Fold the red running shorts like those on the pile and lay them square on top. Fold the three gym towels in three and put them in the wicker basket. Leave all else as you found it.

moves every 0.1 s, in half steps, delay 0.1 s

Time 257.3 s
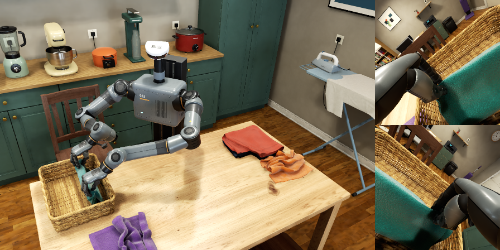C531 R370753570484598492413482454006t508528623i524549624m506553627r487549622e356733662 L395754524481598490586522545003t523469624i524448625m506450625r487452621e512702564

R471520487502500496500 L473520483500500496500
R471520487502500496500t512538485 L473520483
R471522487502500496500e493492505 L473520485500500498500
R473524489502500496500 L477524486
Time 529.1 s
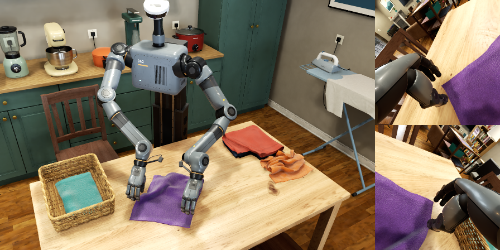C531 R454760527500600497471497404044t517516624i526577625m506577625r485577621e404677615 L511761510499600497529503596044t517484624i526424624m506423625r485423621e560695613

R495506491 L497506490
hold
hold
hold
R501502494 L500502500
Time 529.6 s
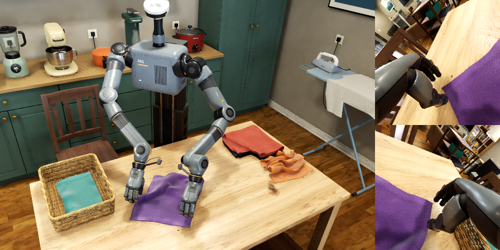C531 R453761526500600496471496404044t517516624i526577625m506577625r485577621e406678615 L510762508499600497529503596044t517484624i526424624m506423625r485423621e558695610

R501508486500498500500 L500506496
R502514480502494500500 L499512494
R500518474502494500500 L497518492502500500500
R503524470502492500500e566500502 L497524492502498498500
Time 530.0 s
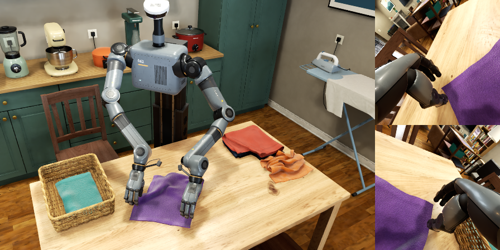C531 R453763523499600497473497404044t517516624i526577625m506577625r485577621e410678615 L510764507499600497529503596044t517484624i526424624m506423625r485423621e557696610

R503524470502492500500e590500508 L497528492502498498500
R502508478498494500500e563504510 L499532492502498500500
L499530494502498500500
L498518496
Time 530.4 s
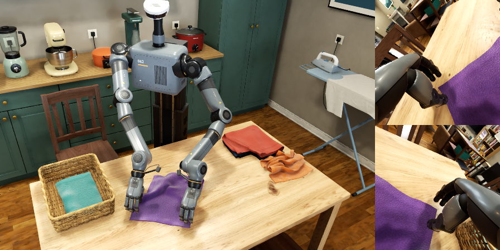C531 R454767518500600498478498402044t517516624i526577625m506577625r485577621e425679617 L510770505499600499528501596044t517484624i526424624m506423625r485423621e553697607

L498506500
hold
R500500500
hold
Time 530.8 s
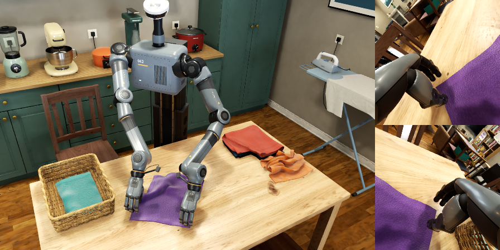C531 R453767517500600498478498402044t517516624i526577625m506577625r485577621e425679617 L509772505500600499527501596044t517484624i526424624m506423625r485423621e551698606

hold
L500504500
R498502500 L500508500
R500502500
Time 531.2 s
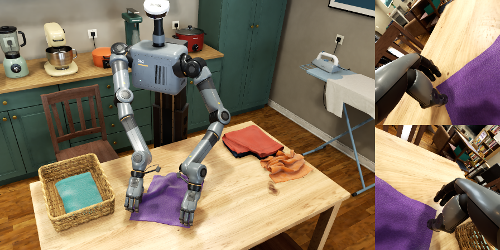C531 R454767517500600498478498402044t517516624i526577625m506577625r485577621e425679617 L510773505500600499527501596044t517484624i526424624m506423625r485423621e551698606

hold
L500500500
hold
hold
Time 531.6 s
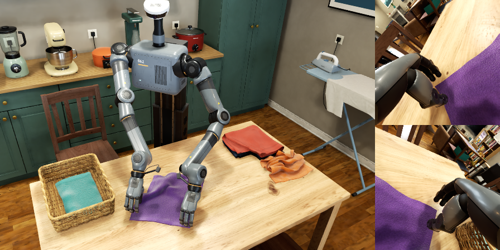C531 R454767517500600498478498402044t517516624i526577625m506577625r485577621e427679617 L509773505500600499527501596044t517484624i526424624m506423625r485423621e550698606

L500504500
L500506500
L500506500
hold
hold
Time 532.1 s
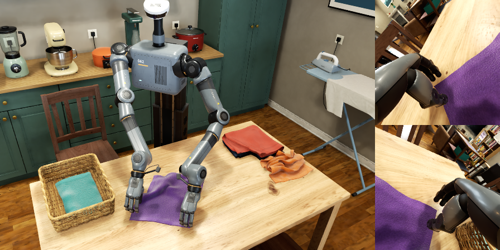C531 R454767517500600498478498402044t517516624i526577625m506577625r485577621e427679617 L509774505500600499527501596044t517484624i526424624m506423625r485423621e550698606

hold
L500502500
L500506500
L500506502
hold
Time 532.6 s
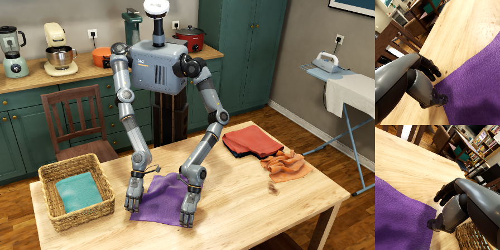C531 R454767517500600498478498402044t517516624i526577625m506577625r485577621e427679617 L509775505500600499527501596044t517484624i526424624m506423625r485423621e549698606

hold
hold
L500504500
L500508500
hold
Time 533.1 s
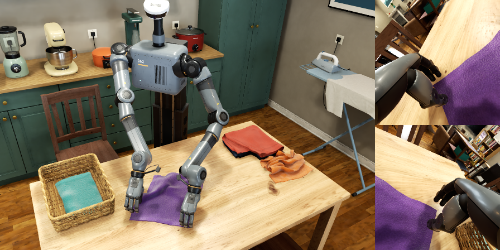C531 R454767517500600498478498402044t517516624i526577625m506577625r485577621e427679617 L509776505500600499527501596044t517484624i526424624m506423625r485423621e549699606

L498502500
hold
hold
L500504500
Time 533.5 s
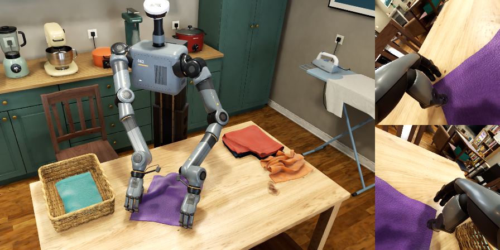C531 R454767517500600498478498402044t517516624i526577625m506577625r485577621e427679617 L509777505500600499527501596044t517484624i526424624m506423625r485423621e549699606

L500508500
hold
hold
hold
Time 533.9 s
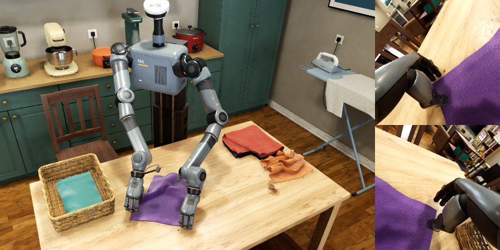C531 R454767517500600498478498402044t517516624i526577625m506577625r485577621e427679617 L509778505500600499527501596044t517484624i526424624m506423625r485423621e548699606

Rt500506500i500495500m500495500r500495500 Lt500495500i500505500m500505500r500505500
hold
Rt500506500i500495500m500495500 Lt500495500m500505500r500505500
Rt500505500i500495500m500495500r500496500 Lt500496500i500504500m500505500r500505500
Rt500505500i500495500m500495500r500496500 Lt500496500i500504500m500505500r500505500
